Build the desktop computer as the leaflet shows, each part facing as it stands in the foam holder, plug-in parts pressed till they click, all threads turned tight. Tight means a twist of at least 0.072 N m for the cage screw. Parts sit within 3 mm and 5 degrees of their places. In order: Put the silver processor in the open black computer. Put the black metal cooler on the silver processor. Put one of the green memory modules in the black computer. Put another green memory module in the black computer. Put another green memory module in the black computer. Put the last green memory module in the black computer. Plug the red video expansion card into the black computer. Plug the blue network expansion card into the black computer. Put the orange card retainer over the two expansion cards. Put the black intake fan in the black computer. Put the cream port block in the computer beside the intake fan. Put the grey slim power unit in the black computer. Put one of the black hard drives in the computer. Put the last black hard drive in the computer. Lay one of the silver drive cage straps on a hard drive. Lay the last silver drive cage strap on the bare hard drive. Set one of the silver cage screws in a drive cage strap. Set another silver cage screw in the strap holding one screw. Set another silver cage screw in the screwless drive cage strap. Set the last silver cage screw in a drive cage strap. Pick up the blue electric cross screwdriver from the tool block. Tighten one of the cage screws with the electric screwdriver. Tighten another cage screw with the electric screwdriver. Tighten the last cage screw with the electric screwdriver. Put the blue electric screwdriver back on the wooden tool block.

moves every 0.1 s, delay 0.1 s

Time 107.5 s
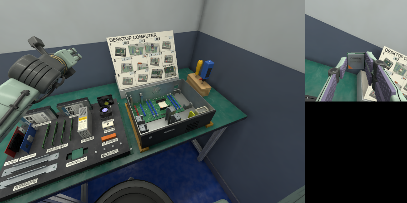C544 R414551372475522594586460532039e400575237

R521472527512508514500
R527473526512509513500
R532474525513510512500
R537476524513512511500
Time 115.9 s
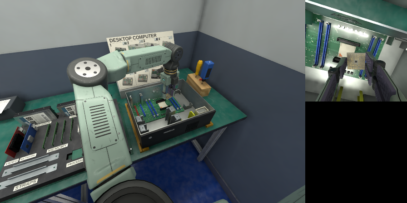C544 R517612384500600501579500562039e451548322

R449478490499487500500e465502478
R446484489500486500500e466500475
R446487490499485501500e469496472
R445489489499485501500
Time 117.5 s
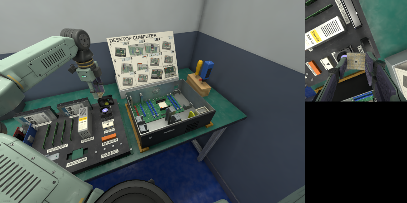C544 R426595366500600500504500600039e412545278

R445500489500485500500e494506489
R445501489500485501500e495507491
R447502489500486501500
R449503489500486501500
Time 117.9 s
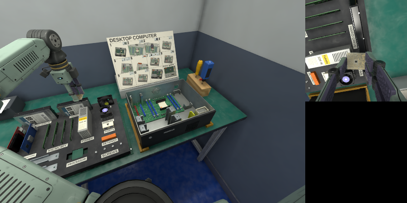C544 R402595362501600500482500598039e410546273

R456506491500488501500
R469508494500491501500
R483508497500495500500
R493505499
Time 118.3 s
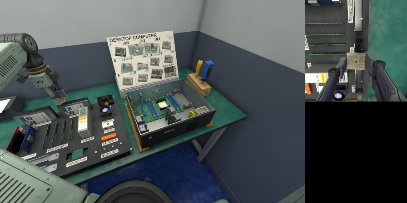C544 R384597358500600500465500594039e408549272

hold
R500500500500500501500
hold
hold
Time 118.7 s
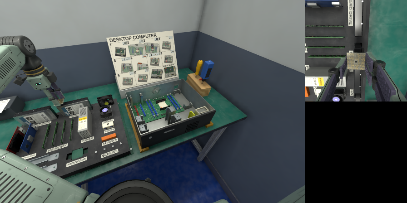C544 R382599358500600500464500593039e408550272

R500502501
R500505501
R500509500
R500511500
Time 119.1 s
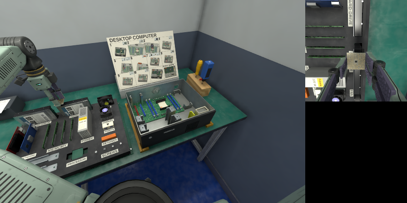C544 R382600358500600500464500593039e408550272

R500509500
R500507500
hold
hold
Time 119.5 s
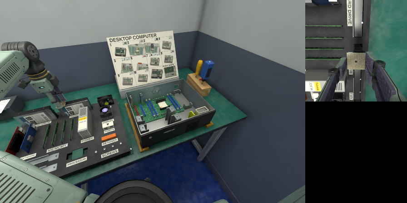C544 R382603358500600500464500593039e407552272

hold
R500500500500500500511
hold
hold
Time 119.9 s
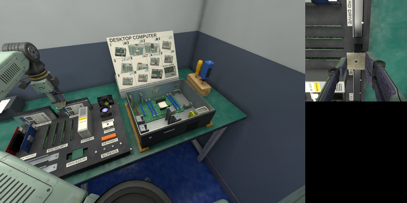C544 R382604358500600500464500593040e407552272

hold
R500499500
R500494500
R500489500
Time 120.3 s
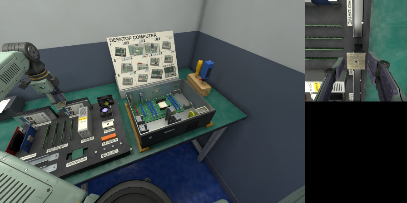C544 R382604358500600500464500593050e407552272

R501489499503502500500
R501491498506505500500
R500491497510508501500
R500491496513510501500
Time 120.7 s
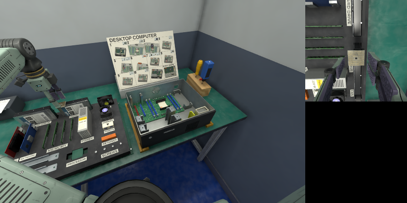C544 R382599357500600504467496594050e407550269

R501492495515510501500
R501492494516510501470
R501492494516509502500
R501493493517509501500
